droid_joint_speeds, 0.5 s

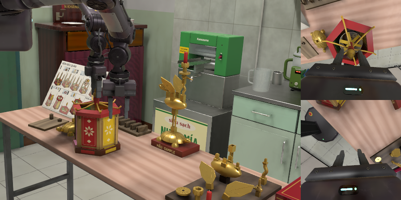R joints 100 43 -124 112 -62 -3 76, 415 -187 989, 0 1 -100, 99 -17 0, 42. L joints 94 29 -114 113 -68 -6 3, 385 93 995, 1 0 -100, 18 -98 0, 44. Torso joints 877. Base. Camera 129 -1418 1392, 30 92 -26, 95 -30 4

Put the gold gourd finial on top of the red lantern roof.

[0.00, 0.00, 0.00, 0.00, 0.00, 0.00, 0.00, 0.62, 0.00, 0.01, 0.00, 0.00, 0.00, 0.00, -0.01, 0.60, 0.000, 0.000, 0.000, 0.000]
